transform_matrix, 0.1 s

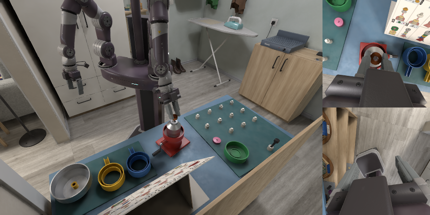R 309 -244 211, 14 -3 -99, -21 -98 0, 94. L 298 375 215, 26 41 -88, 85 -53 1, 29. Base. Camera 843 552 740, -70 -32 -64, -40 92 -1
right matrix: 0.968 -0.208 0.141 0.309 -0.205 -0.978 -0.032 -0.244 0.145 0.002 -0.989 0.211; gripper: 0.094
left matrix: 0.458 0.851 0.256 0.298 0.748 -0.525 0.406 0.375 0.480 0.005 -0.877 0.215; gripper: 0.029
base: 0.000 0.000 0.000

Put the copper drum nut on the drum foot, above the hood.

left matrix: 0.458 0.851 0.256 0.297 0.748 -0.525 0.407 0.375 0.481 0.005 -0.877 0.214; gripper: 0.020
base: 0.000 0.000 -0.001
